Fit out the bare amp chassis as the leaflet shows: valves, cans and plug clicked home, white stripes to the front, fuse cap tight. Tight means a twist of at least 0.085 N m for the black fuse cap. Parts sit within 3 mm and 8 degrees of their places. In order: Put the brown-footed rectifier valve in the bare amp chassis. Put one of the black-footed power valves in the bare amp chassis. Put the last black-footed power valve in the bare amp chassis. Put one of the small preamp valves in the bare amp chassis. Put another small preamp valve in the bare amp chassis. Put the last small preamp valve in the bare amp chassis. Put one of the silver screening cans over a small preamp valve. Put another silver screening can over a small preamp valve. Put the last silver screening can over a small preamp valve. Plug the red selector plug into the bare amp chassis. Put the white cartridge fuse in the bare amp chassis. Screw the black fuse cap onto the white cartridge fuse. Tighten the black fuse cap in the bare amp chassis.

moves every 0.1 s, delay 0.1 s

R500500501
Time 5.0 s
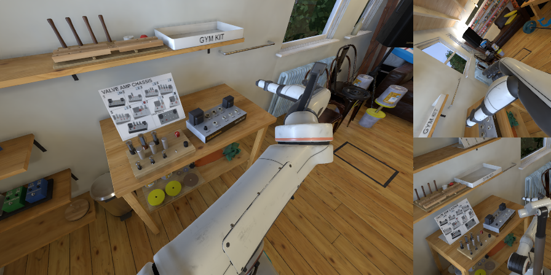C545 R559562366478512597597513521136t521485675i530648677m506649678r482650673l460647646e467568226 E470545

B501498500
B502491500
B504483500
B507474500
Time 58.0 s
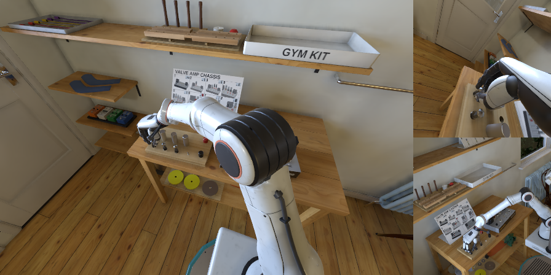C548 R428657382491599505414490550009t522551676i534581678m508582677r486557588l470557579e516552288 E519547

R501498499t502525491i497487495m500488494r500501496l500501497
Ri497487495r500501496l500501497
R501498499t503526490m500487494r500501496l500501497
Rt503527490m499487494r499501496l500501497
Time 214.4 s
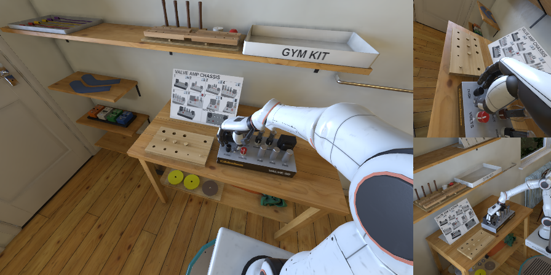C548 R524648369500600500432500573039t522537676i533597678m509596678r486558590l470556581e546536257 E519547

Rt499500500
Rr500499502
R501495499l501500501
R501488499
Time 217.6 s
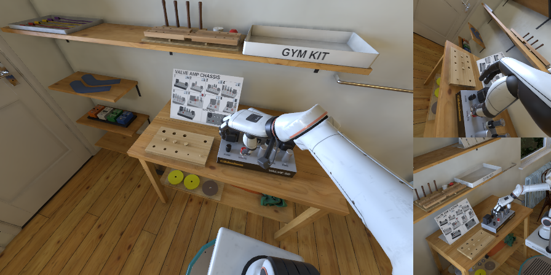C547 R525618348495596527432477570080t521516677i533617678m509617678r486557594l470556584e540541212 E519547

hold
hold
hold
hold
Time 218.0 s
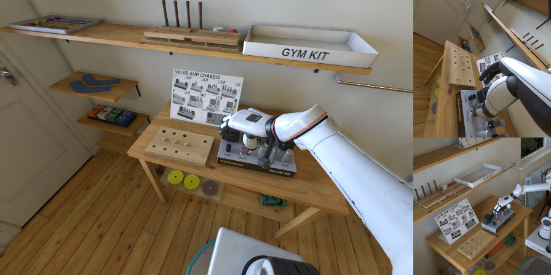C547 R525618348495596527432477570080t521516677i533617678m509617678r486557594l470556584e540541212 E519547

done
